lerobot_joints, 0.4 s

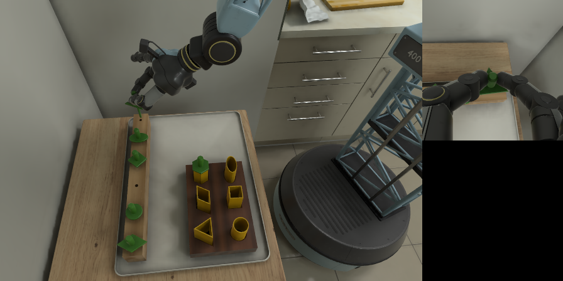R joints 14 45 -8 114 3 -28 92, 805 -304 192, 69 -35 -64, -41 -91 5, 8, tips 0 -17 175, 30 111 168, 0 14 177, -30 110 168. Torso joints 572. Camera 844 246 709, -25 -53 -81, -92 40 2
{"j1.pos": 13.9, "j2.pos": 44.6, "j3.pos": -8.2, "j4.pos": 113.7, "j5.pos": 3.4, "j6.pos": -28.1, "j7.pos": 92.2, "grip.pos": 5, "thumb_x.pos": 0.0, "thumb_y.pos": -17.3, "thumb_z.pos": 174.6, "index_x.pos": 30.3, "index_y.pos": 111.0, "index_z.pos": 167.7, "middle_x.pos": 0.0, "middle_y.pos": 14.0, "middle_z.pos": 177.1, "ring_x.pos": -30.3, "ring_y.pos": 110.5, "ring_z.pos": 168.1, "t1.pos": 572.1}

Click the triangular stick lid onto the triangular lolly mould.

{"j1.pos": 1.6, "j2.pos": 41.2, "j3.pos": -12.4, "j4.pos": 118.6, "j5.pos": 14.4, "j6.pos": -28.2, "j7.pos": 89.9, "grip.pos": 0, "thumb_x.pos": 0.0, "thumb_y.pos": 0.6, "thumb_z.pos": 166.5, "index_x.pos": 30.3, "index_y.pos": 98.1, "index_z.pos": 175.5, "middle_x.pos": 0.0, "middle_y.pos": -15.0, "middle_z.pos": 162.1, "ring_x.pos": -30.3, "ring_y.pos": 97.8, "ring_z.pos": 174.9, "t1.pos": 572.1}
